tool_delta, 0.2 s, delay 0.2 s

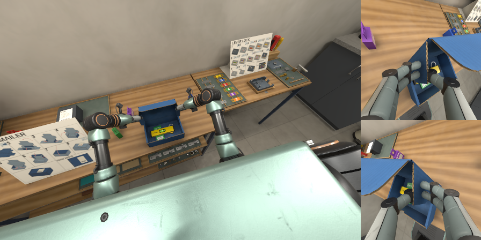R -10 584 430, -63 74 24, 71 43 55, 0, tips 0 -10 146, 12 7 146, -12 8 146. L -235 583 360, 40 74 54, 91 -40 -11, 0, tips 0 8 146, 12 -7 146, -12 -9 146. Base. Camera 770, 0 86 51, 100 0 0

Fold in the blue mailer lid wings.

R475490508503522505499t500521488i500486494m500485494 L487512508499516482500t500477487i500514494m500515494 B500500500
